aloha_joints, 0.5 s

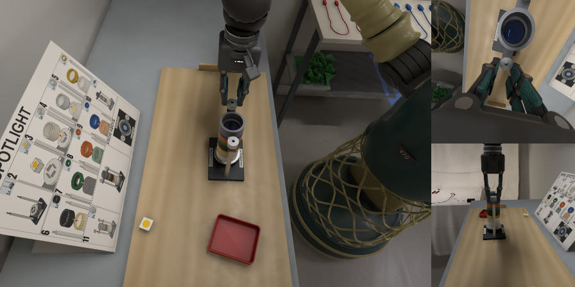R joints 141 49 58 104 -58 -91 -17, 670 -264 210, 0 1 -100, 90 -44 0, 24. Torso joints 414. Camera 895 86 655, -25 -46 -85, -91 41 5
[2.453, 0.852, 1.010, 1.821, -1.007, -1.588, -0.300, 0.21, 0.414]

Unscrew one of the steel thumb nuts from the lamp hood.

[2.334, 0.863, 1.149, 1.776, -1.064, -1.651, -1.266, 0.13, 0.414]
